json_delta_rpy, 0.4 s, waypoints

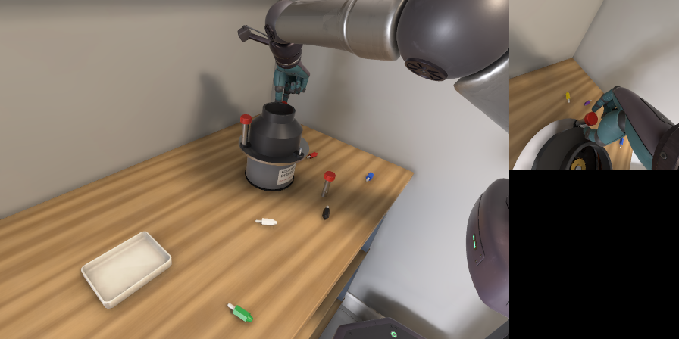R 634 -108 195, 0 1 -100, 16 -99 -1, 21, tips 15 22 125, 15 72 126, 7 44 68, -10 40 62, -21 40 55. Base. Camera 307 546 483, 42 -70 -58, -82 -56 8

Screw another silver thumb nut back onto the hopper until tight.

{"arm": {"position": {"x": -1.2, "y": -1.0, "z": -2.2}, "rotation": {"roll": -0.5, "pitch": 0.0, "yaw": 48.8}, "thumb": {"thumb_x": 0.3, "thumb_y": 0.0, "thumb_z": 0.1}, "index": {"index_x": 0.0, "index_y": -0.6, "index_z": 0.0}, "middle": {"middle_x": 0.0, "middle_y": 0.0, "middle_z": 5.6}, "ring": {"ring_x": 0.0, "ring_y": 0.0, "ring_z": 2.8}, "little": {"little_x": 0.2, "little_y": -0.3, "little_z": 3.2}}}
